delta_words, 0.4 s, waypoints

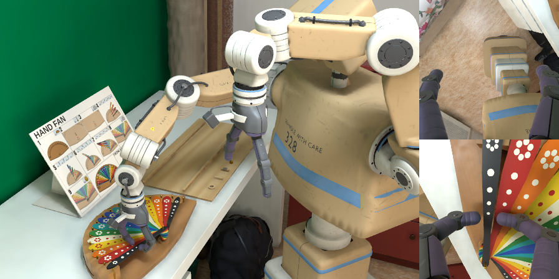R -198 898 1110, 0 100 0, -79 0 61, 19, tips 0 -19 131, 0 17 130. L 69 510 856, 0 100 0, -44 0 90, 126, tips 0 75 146, 0 -74 147. Base. Camera 1678, 0 46 89, 100 0 0

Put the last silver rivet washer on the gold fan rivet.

R right 5 up 11 away 7 cw 1 open 1t500500500i500500500 L right 0
